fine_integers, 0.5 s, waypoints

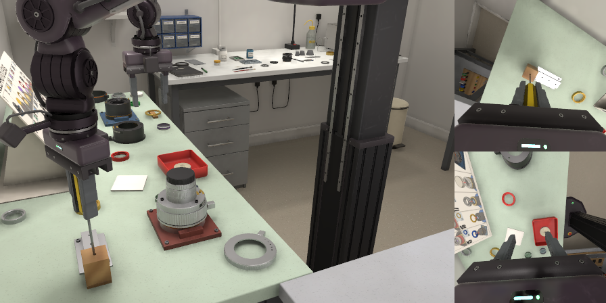R 386 -199 181, 1 0 -100, -100 1 -1, 62. L 590 197 142, 0 0 -100, 38 -92 0, 20. Base. Camera 611 774 471, -38 -84 -40, -91 41 1
38626,-19894,18146,-22111,22285,-75,6222,58999,19739,14214,-30795,-6131,-55,1959,0,0,0

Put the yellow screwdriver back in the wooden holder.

38627,-19908,18146,-22102,22278,-80,6222,58949,19659,13591,-30796,-6139,-58,7,13,-2,0
